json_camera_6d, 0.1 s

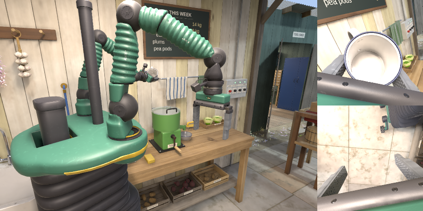R 193 95 601, 2 97 25, -67 -17 72, 110. L -44 -242 1300, 42 -17 89, 77 59 -25, 81. Base. Camera 1643, -2 -97 -25
{"right": {"position": [0.193, 0.095, 0.601], "rotation": [-0.741, 0.176, -0.648, -0.672, -0.171, 0.721], "gripper": 0.110}, "left": {"position": [-0.044, -0.242, 1.300], "rotation": [0.486, -0.786, -0.383, 0.766, 0.594, -0.247], "gripper": 0.081}, "base": [0.000, 0.000, 0.000]}

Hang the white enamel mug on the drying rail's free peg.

{"right": {"position": [0.193, 0.096, 0.600], "rotation": [-0.741, 0.177, -0.648, -0.672, -0.171, 0.721], "gripper": 0.110}, "left": {"position": [-0.113, -0.275, 1.323], "rotation": [0.501, -0.782, -0.370, 0.832, 0.554, -0.044], "gripper": 0.071}, "base": [0.000, 0.000, -0.001]}
